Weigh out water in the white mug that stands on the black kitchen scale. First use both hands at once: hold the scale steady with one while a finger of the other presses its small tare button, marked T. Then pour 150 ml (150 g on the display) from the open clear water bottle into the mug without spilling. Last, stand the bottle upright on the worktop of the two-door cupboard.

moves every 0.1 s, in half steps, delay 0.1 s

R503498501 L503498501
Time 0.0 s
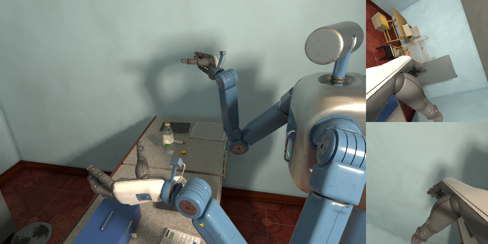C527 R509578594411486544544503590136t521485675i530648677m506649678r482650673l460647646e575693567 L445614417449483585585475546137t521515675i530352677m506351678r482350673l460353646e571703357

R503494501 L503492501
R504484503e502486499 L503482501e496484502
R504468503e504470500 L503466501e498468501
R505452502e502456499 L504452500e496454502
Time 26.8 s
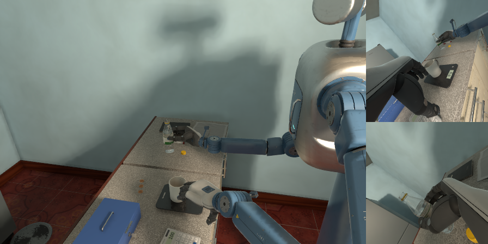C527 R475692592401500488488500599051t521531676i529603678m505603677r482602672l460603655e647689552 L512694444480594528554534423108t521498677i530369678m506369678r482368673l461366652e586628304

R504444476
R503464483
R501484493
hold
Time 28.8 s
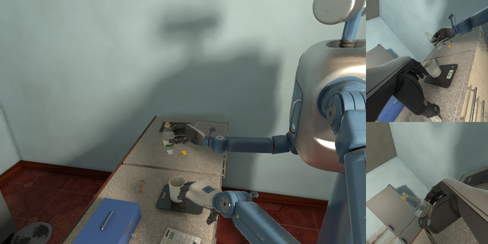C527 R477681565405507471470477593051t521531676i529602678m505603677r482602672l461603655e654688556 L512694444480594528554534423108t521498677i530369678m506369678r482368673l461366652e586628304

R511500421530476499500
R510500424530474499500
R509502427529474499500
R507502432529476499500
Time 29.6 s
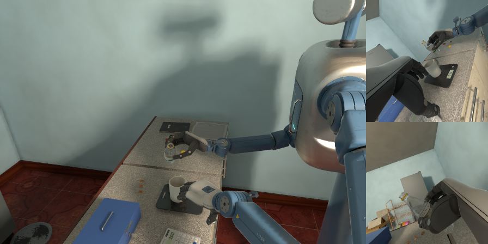C527 R481685533418527449443446562051t522530676i529602678m505603677r482602672l461603655e655684568 L512694444480594528554534423108t521498677i530369678m506369678r482368673l461366652e586628304

R508506443529476499500e486500503
R505504446526478499500e492516455
R505504455521482498500e494520445
R505504464517486498500e491514464
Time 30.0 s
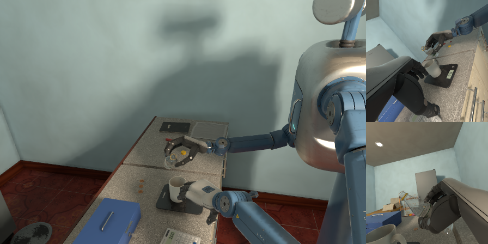C527 R482687522426538444435437543051t522530676i529602678m505603677r482602672l461603655e653685566 L512694444480594528554534423108t521498677i530369678m506369678r482368673l461366652e586628304

R505502482
R503496496504498500500
hold
Rt500523495m501495499r500499500
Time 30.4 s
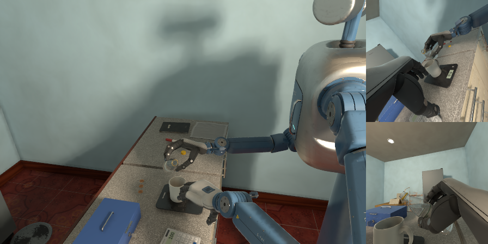C527 R482689515431545443431434531051t522530676i529602678m505603677r482601672l461603655e653687561 L512694443480594528554534423108t521498677i530369678m506369678r482368673l461366652e585628304

hold
R502500499504500503500
R503504496512500506500
R505510493519500506500
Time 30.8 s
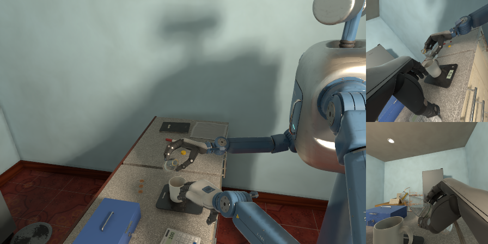C527 R482689515431545443432434530051t522530676i529602678m506603677r482602672l461603655e652687561 L512694443480594528554535423108t521498677i530369678m506369678r482368673l461366652e585628304

R506512490524500508500
R507510488529500510500
R506504490532500511500
R505496493529500510500t501525495i500487498m500493499r500498500l500499500
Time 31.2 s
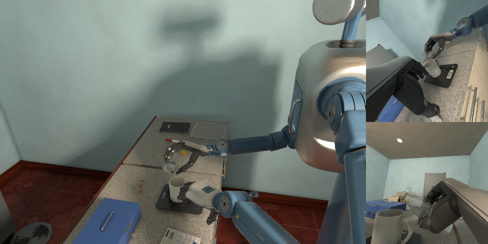C527 R483692514428550451435426519051t522530676i529602678m506603678r482601672l461603655e652685567 L512694444480594528554534423108t521498677i530369678m506369678r482368673l461366652e585628304

R505486496529498510500l500497500
R504482498527498509500
R503482501524500508500t501526494i500486497m500492498r500498500l501497500
R504484503519500506500
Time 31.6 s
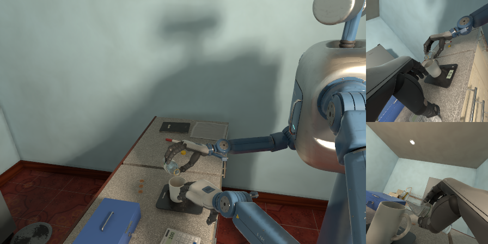C527 R483691513425554462441420503050t522530676i529602678m506602678r482601672l460600655e652686564 L512694443480594528554534423108t521498677i530369678m506369678r482368673l461366652e585628304

R503486501516500506500
R504490503511500504500i500486497r500497500
hold
R504494503501500502500
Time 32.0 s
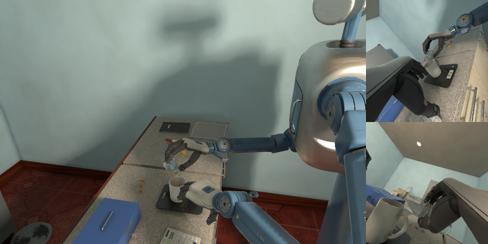C527 R483689513423555468443418494050t523530676i529602678m505602678r482600673l461599655e653687561 L512694444480594528554534423108t521498677i530369678m506369678r482368673l461366652e585628304

Rr500497499
hold
R503496501
R503494501503500501500
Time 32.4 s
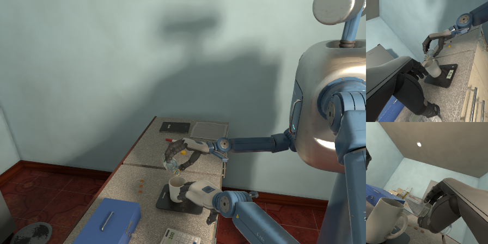C527 R483689513423555468444418494050t523530676i529602678m505601678r482599672l461599655e653687561 L512694444480594528554534423108t521498677i530369678m506369678r482368673l461366652e585628304

R503490501506500504500
R504490500506500504500
hold
hold
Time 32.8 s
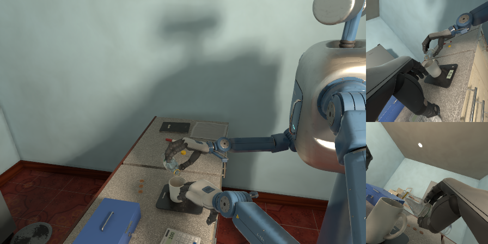C527 R483688513422555470445417492050t523530676i529602678m505601678r482598672l461599655e653687561 L512694443480594528554534423108t521498677i530369678m506369678r482368673l461366652e585628304

hold
hold
R503496501503500501500
R503494501
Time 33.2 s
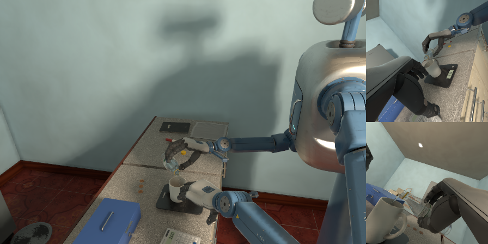C527 R483688513422555470445417492050t523530676i529602678m505601678r482598672l461599655e653687561 L512694444480594528554534423108t521498677i530369678m506369678r482368673l461366652e585628304

R503492501503500501500
R504492503503500501500
hold
R503494501503500501500
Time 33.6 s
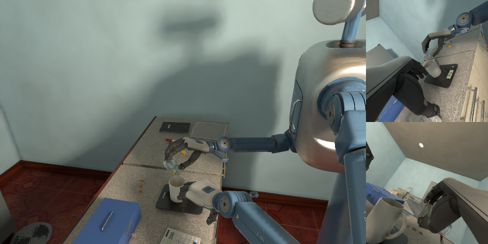C527 R483688513422555471445417490050t523530676i529602678m505601678r482598672l461599655e653688560 L512694444480594528554534423108t521498677i530369678m506369678r482368673l461366652e585628304

hold
R504494500504500503500
hold
hold
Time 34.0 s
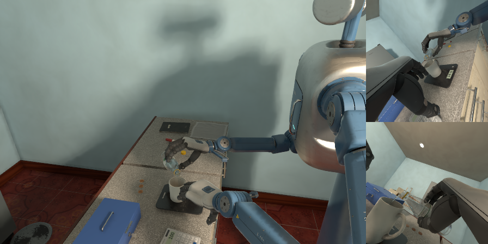C527 R483687513422556472445417489050t523530676i529602678m505601678r482598672l461599655e653688559 L512694444480594528554534423108t521498677i530369678m506369678r482368673l461366652e585628304

hold
hold
hold
hold
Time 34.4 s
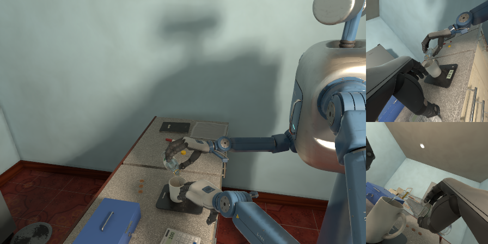C527 R483687513422555472445417489050t523530676i529602678m505601678r482598672l461599655e653687560 L512694444480594528554534423108t521498677i530369678m506369678r482368673l461366652e585628304

R503494501503500501500
hold
R503492501503500501500
R503494501503500501500
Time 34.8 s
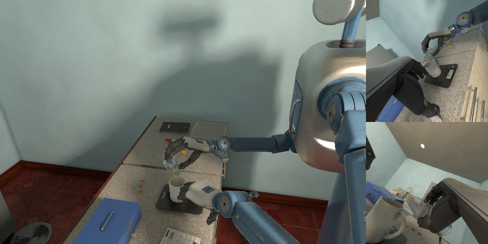C527 R483687513421555472446417488050t523530676i529602678m505601678r482598672l461599655e653688559 L512694444480594528554534423108t521498677i530369678m506369678r482368673l461366652e585628304

R503494501504500503500
R504494500504500503500
hold
R503494501503500501500
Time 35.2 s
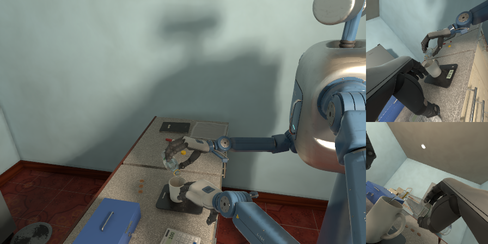C527 R483687513421555474446417486050t523530676i529602678m505601678r482598672l461599655e653688559 L512694443480594528554534423108t521498677i530369678m506369678r482368673l461366652e585628304

hold
hold
hold
R505496502
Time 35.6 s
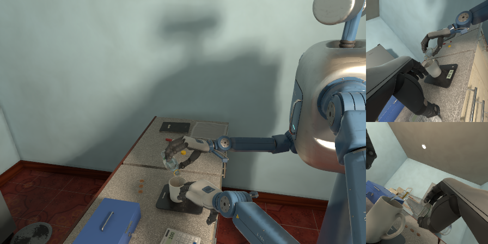C527 R483686513421556474446417486049t523530676i529602678m505601678r482598672l461599655e653688558 L512694444480594528554534423108t521498677i530369678m506369678r482368673l461366652e585628304

R505494502503500501500
hold
R503494501
R503494501503500501500
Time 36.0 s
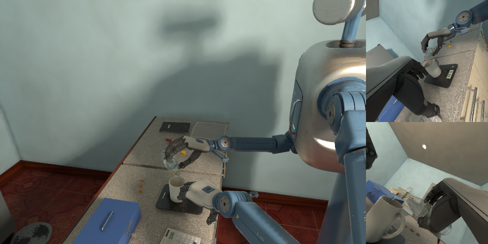C527 R483686513421556475446417485049t523530676i529602678m505601678r482598672l461599655e653688558 L512694444480594528554534423108t521498677i530369678m506369678r482368673l461366652e585628304

hold
hold
R503496501501500502500
hold
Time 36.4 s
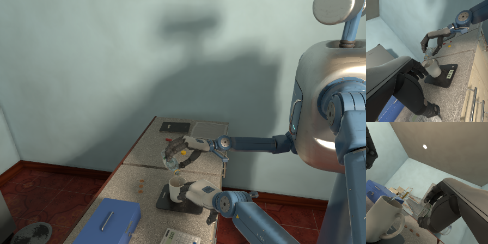C527 R483686513421556475446417484049t523530676i529602678m505601678r482598672l461599655e653688557 L512694444480594528554534423108t521498677i530369678m506369678r482368673l461366652e585628304

hold
hold
R504494500503500501500
R504492500504500503500
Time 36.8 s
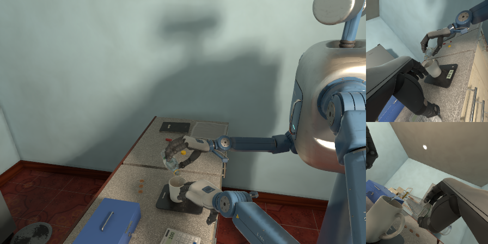C527 R483686513421556475447417484049t523530676i529602678m505601678r482598672l461599655e653688557 L512694444480594528554534423108t521498677i530369678m506369678r482368673l461366652e585628304

hold
R504496503503500501500
hold
hold
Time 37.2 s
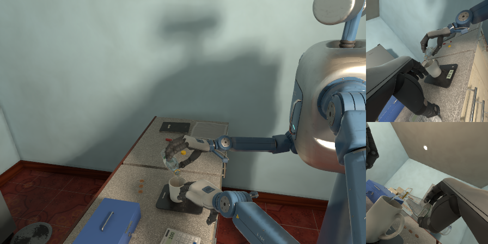C527 R483685513420555476448417482049t523530676i529602678m505601678r482598672l461599655e653688557 L512694444480594528554534423108t521498677i530369678m506369678r482368673l461366652e585628304

hold
hold
hold
hold
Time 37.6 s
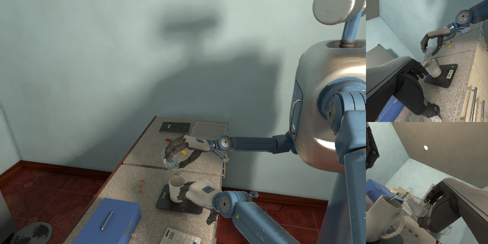C527 R483685513420556476447417482049t523530676i529602678m505601678r482598672l461599655e654688557 L512694444480594528554534423108t521498677i530369678m506369678r482368673l461366652e585628304

hold
hold
R503494501503500501500
hold
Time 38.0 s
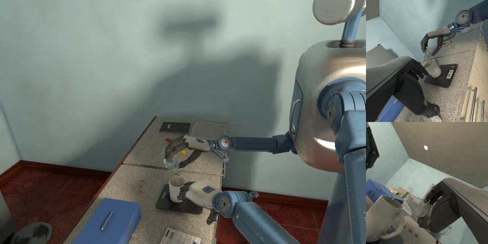C527 R483685513420556476447417482049t523530676i529602678m505601678r482598672l461599655e654688557 L512694444480594528554534423108t521498677i530369678m506369678r482368673l461366652e585628304

hold
hold
hold
hold
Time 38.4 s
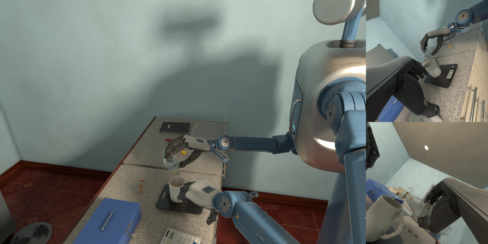C527 R483685513420556477448417481049t523530676i529602678m505601678r482598672l461599655e654688556 L512694443480594528554534423108t521498677i530369678m506369678r482368673l461366652e585628304

hold
hold
hold
hold
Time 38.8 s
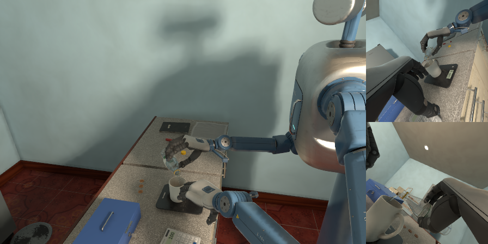C527 R483685513420556477447417481049t523530676i529602678m505601678r482598672l461599655e654688556 L512694444480594528554534423108t521498677i530369678m506369678r482368673l461366652e585628304

hold
hold
hold
hold
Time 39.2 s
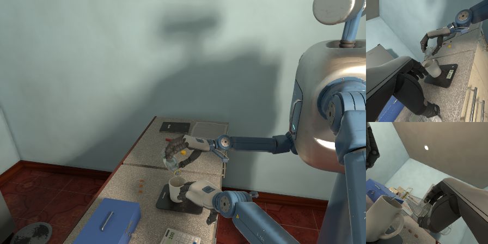C527 R483685513420556477447417481049t523530676i529602678m505601678r482598672l461599655e653688556 L512694444480594528554534423108t521498677i530369678m506369678r482368673l461366652e585628304

hold
hold
hold
hold
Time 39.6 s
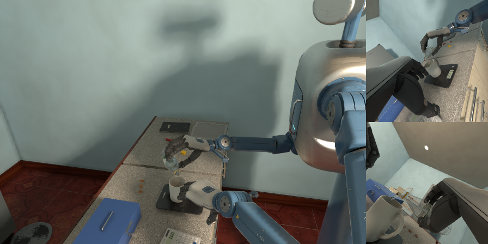C527 R483685513420556477447417481049t523530676i529602678m505601678r482598672l461599655e653688556 L512694444480594528554534423108t521498677i530369678m506369678r482368673l461366652e585628304

hold
hold
hold
hold
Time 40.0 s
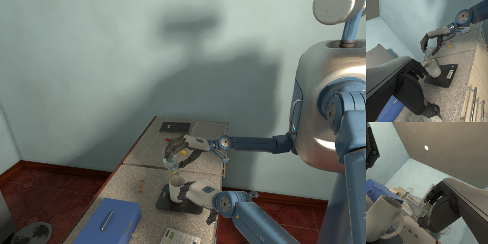C527 R483685513420556477448417481049t523530676i529602678m505601678r482598672l461599655e654688556 L512694444480594528554534423108t521498677i530369678m506369678r482368673l461366652e585628304

hold
hold
hold
hold
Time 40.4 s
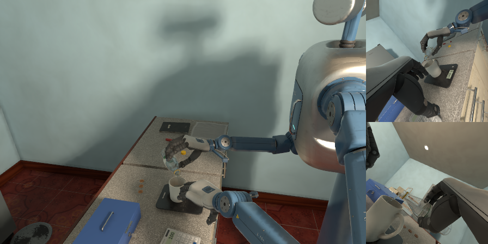C527 R483685513420556477448417481049t523530676i529602678m505601678r482598672l461599655e654688556 L512694444480594528554534423108t521498677i530369678m506369678r482368673l461366652e585628304

hold
R504498503498500501500
R503510505485500496500
R500524509471500492500
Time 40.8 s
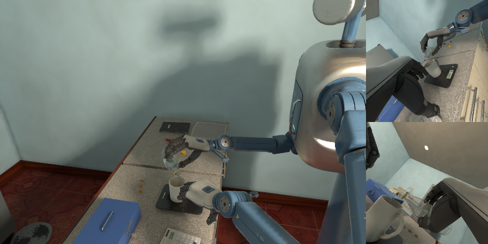C527 R483685513420556477448417481049t523530676i529602678m505601678r482598672l461599655e654688557 L512694444480594528554534423108t521498677i530369678m506369678r482368673l461366652e585628304

R500530509463500489500
R502526508463500489500
R503522505468500489500
R504518503473500491500
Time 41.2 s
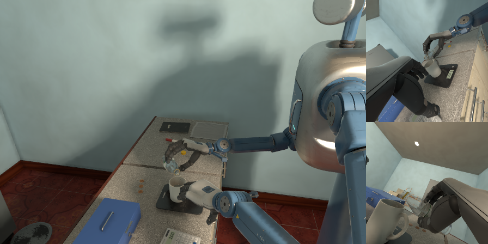C527 R483690513424554464442419500049t523531676i529602678m505601678r482598672l461599655e652686564 L512694444480594528554534423108t521498677i530369678m506369678r482368673l461366652e585628304

R503508501484500494500
R503500501
hold
hold
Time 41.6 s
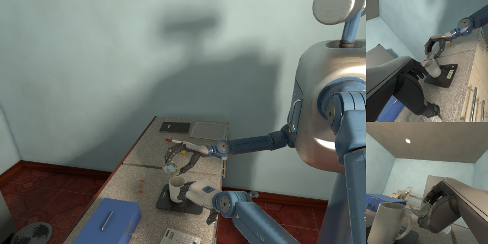C527 R483693513427552456438422511049t523531676i529602678m505601678r482598672l461599655e651685568 L512694444480594528554534423108t521498677i530369678m506369678r482368673l461366652e585628304

hold
hold
hold
hold
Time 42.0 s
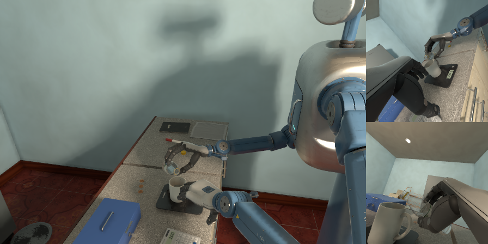C527 R483693513427553457438422511049t523531676i529602678m505601678r482598672l461599655e652685567 L512694443480594528554534423108t521498677i530369678m506369678r482368673l461366652e585628304

hold
hold
hold
hold
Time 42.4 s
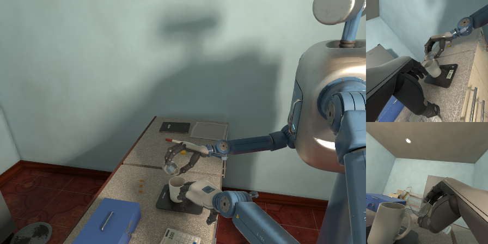C527 R483693513427553457438422511049t523531676i529602678m505601678r482598672l461599655e652685567 L512694444480594528554534423108t521498677i530369678m506369678r482368673l461366652e585628304

R503496501501500502500
Re493496512
hold
hold
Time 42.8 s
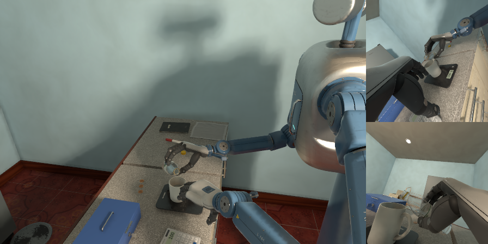C527 R483693513426552457438422511049t523531676i529602678m505601678r482598672l461599655e651685568 L512694443480594528554534423108t521498677i530369678m506369678r482368673l461366652e585628304

hold
Re497498504
hold
hold
